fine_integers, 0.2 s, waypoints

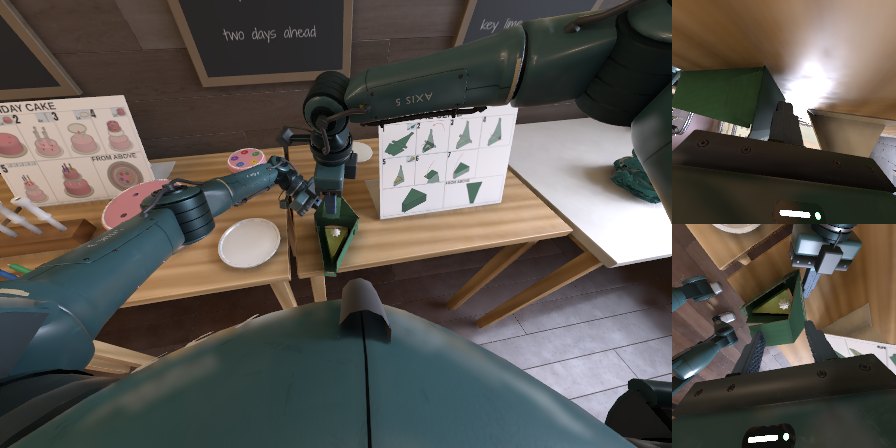R 458 46 202, 17 1 -98, 98 -1 17, 56. L 547 57 33, -25 -78 -58, 95 -30 -1, 0. Base. Head 5 51. Camera 105 7 539, 63 6 -77, 9 -100 0
45753,4572,20232,21488,21197,1969,5569,54735,5671,3347,19258,14204,-10089,0,0,0,0,903,8826

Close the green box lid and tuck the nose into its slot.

45816,4565,20220,21488,21189,2009,5573,54737,5644,3344,19284,14237,-10046,27,65,-43,-11,904,8825
